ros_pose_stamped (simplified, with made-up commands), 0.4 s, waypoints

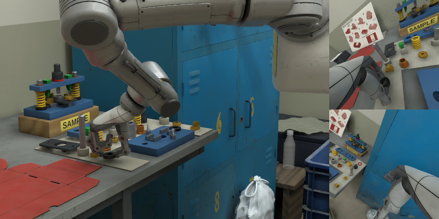R 288 -456 312, -11 12 -99, 94 -31 -14, 104, tips 9 -10 133, 25 112 135, 7 113 135, -11 113 131. L 527 71 13, 3 -8 -100, -99 -13 -2, 15, tips 16 -28 122, 18 -72 124, 7 -47 73, -11 -44 65. Camera 89 1317 466, 22 -94 -25, -97 -23 -1
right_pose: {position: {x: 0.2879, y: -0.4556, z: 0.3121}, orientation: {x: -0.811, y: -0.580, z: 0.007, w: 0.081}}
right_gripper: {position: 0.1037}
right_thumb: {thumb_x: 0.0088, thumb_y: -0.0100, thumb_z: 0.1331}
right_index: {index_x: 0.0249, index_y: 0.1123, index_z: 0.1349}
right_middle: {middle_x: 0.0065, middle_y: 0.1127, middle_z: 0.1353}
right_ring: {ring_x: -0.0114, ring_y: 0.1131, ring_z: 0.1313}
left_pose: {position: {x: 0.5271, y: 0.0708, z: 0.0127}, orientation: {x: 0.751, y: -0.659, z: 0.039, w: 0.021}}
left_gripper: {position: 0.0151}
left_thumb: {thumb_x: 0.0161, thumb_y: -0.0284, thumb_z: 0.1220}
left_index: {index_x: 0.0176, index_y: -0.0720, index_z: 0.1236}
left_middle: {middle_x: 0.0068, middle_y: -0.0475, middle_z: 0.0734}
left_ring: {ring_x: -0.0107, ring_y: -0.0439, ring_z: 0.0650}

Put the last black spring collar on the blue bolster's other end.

right_pose: {position: {x: 0.2878, y: -0.4556, z: 0.3121}, orientation: {x: -0.811, y: -0.580, z: 0.007, w: 0.080}}
left_pose: {position: {x: 0.5273, y: 0.0706, z: 0.0149}, orientation: {x: 0.751, y: -0.659, z: 0.039, w: 0.021}}
left_gripper: {position: 0.0006}
left_thumb: {thumb_x: 0.0160, thumb_y: -0.0373, thumb_z: 0.1200}
left_index: {index_x: 0.0186, index_y: -0.0634, index_z: 0.1207}
left_middle: {middle_x: 0.0068, middle_y: -0.0480, middle_z: 0.0684}
left_ring: {ring_x: -0.0108, ring_y: -0.0454, ring_z: 0.0609}
